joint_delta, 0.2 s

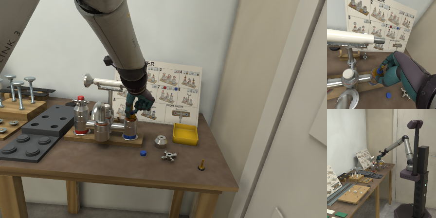R joints 33 34 34 97 -25 14 30, 643 -12 123, 9 29 -95, 97 -23 2, 16, tips 15 25 124, 15 69 125, 6 44 71, -10 40 65, -21 39 58. Torso joints 604. Base. Camera 35 -284 407, 90 23 -36, 29 -95 12

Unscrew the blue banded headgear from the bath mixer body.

R220434197531395482866499t500500500i500500500m500500501r500500501l500500501 B500500500
